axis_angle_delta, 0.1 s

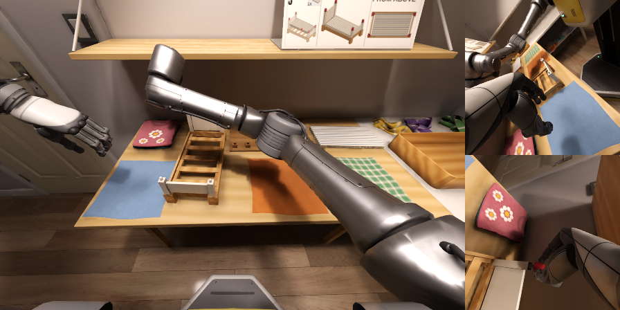R 734 200 986, 54 -34 -77, 53 85 0, 7, tips 16 34 134, 17 65 135, 7 48 68, -11 47 60. L 445 395 982, 14 0 -99, -1 100 0, 49, tips 13 -18 134, 25 -84 135, 6 -83 135, -11 -84 131. Base. Head 0 45. Camera 136 4 1276, 70 0 -71, 0 -100 0

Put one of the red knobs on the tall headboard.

right position: 0.0 0.0 -0.2; gripper: 0.0; thumb: 0.1 1.0 -0.3; index: 0.1 -1.0 -0.3; middle: 0.0 0.0 0.0; ring: 0.0 -0.1 0.1
left position: 0.0 0.0 0.0; gripper: 4.9; thumb: 0.0 0.0 0.0; index: 0.0 0.0 0.0; middle: 0.0 0.0 0.0; ring: 0.0 0.0 0.0
base: 0.0 0.0 0.0
